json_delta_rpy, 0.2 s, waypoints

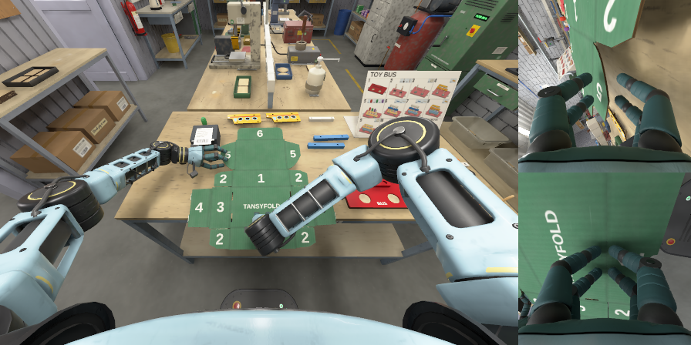R 351 -11 861, 42 1 -91, -91 -1 -42, 9, tips 19 -12 131, 19 13 131, -19 13 132, -19 -12 131. L 614 150 920, 25 -89 -39, 14 43 -89, 32, tips 19 24 131, 19 -24 131, -19 -24 131, -19 24 131. Base. Head 0 52. Camera 130 1 1443, 62 0 -79, 0 -100 0

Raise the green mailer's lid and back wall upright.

{"right": {"position": {"x": 0.2, "y": -0.4, "z": -0.6}, "grip": 0.10, "thumb": {"thumb_x": 0.0, "thumb_y": 0.4, "thumb_z": 0.2}, "index": {"index_x": 0.0, "index_y": 1.3, "index_z": 0.5}, "middle": {"middle_x": 0.0, "middle_y": 0.9, "middle_z": 0.1}, "ring": {"ring_x": 0.0, "ring_y": -0.3, "ring_z": 0.1}}, "left": {"position": {"x": -0.5, "y": -28.7, "z": -1.8}, "rotation": {"roll": 0.6, "pitch": -1.6, "yaw": -0.1}, "grip": 0.21, "thumb": {"thumb_x": 0.0, "thumb_y": -4.0, "thumb_z": 0.0}, "index": {"index_x": 0.0, "index_y": 5.0, "index_z": 0.0}, "middle": {"middle_x": 0.0, "middle_y": 5.0, "middle_z": 0.0}, "ring": {"ring_x": 0.0, "ring_y": -5.0, "ring_z": 0.0}}, "base": {"forward": -0.2, "left": -0.2, "turn_left": 0.0}, "head": {"pan": -0.1, "tilt": 0.0}}
